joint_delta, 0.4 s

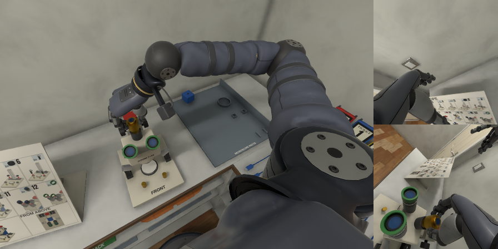R joints 82 59 -75 130 77 -62 2, 450 -132 272, 22 -9 -97, 40 92 1, 26, tips 15 26 124, 23 66 125, 6 66 125, -10 43 56, -22 41 51. L joints 103 47 -70 104 75 -96 54, 550 200 443, 0 0 -100, -100 0 0, 96, tips 15 12 123, 21 -106 124, 4 -106 125, -13 -107 122, -28 -104 102. Torso joints 737. Base. Head -40 50. Camera 109 -50 644, 49 -41 -77, -64 -76 0

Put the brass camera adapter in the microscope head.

R487501494501484509500485t503527491i499485496m500487495r500500500l500500500 B500500500 E500499
